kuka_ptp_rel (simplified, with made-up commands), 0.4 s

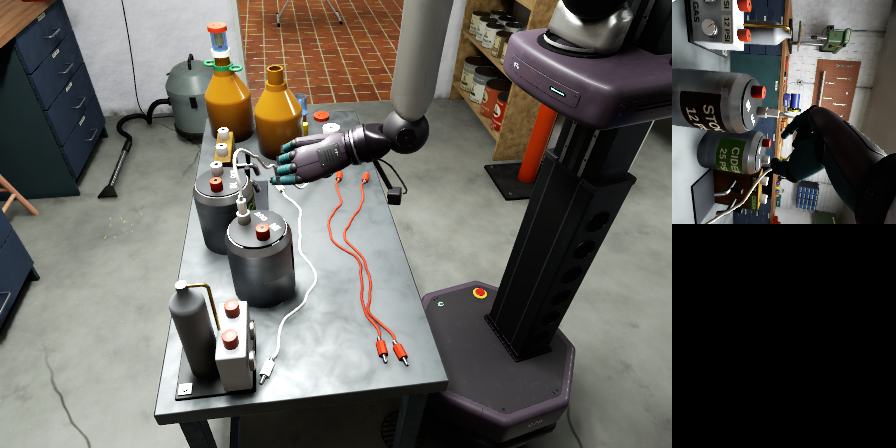R joints -2 64 9 108 30 -65 -71, 614 -27 234, 42 -70 -57, 90 41 17, 21, tips 15 22 124, 15 73 126, 7 43 74, -10 40 66, -22 39 59. Torso joints 897. Base. Camera 754 671 726, -24 -72 -65, -95 32 0

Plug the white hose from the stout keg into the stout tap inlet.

PTP_REL {A1 7.11, A2 2.82, A3 -0.92, A4 3.24, A5 1.38, A6 -3.74, A7 10.42}
SET_torso({t1 -0.9})
